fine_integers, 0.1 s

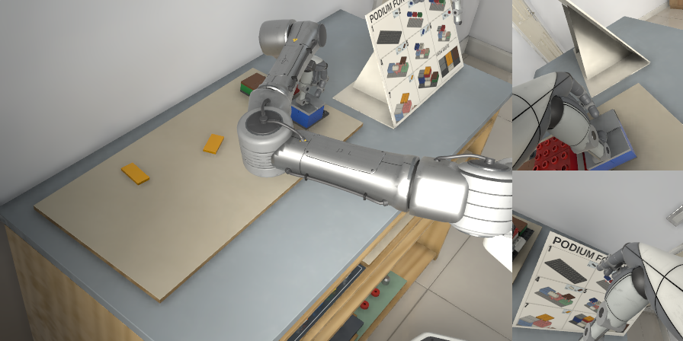R 610 -177 299, 0 0 -100, 100 0 0, 104, tips 9 -10 133, 25 112 135, 7 113 135, -11 113 131. L 688 94 69, -13 -7 -99, -30 95 -3, 14, tips 16 -30 123, 18 -70 124, 7 -49 68, -11 -47 60. Base. Camera -295 985 979, 60 -45 -66, -54 -84 9
60987,-17732,29910,-22197,-22209,26,10370,876,-996,13307,2490,11225,13492,653,11269,13534,-1139,11309,13134,68817,9413,6948,4519,-29667,703,1352,1617,-2954,12276,1780,-6992,12395,705,-4860,6816,-1081,-4655,5972,0,0,0

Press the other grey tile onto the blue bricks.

61010,-17710,29901,-22204,-22214,37,10370,877,-993,13308,2491,11221,13493,655,11266,13535,-1140,11305,13136,68995,9480,6949,4521,-29654,704,0,1714,-3826,12003,1889,-6180,12057,707,-4822,6847,-1078,-4616,6002,-7,1,0
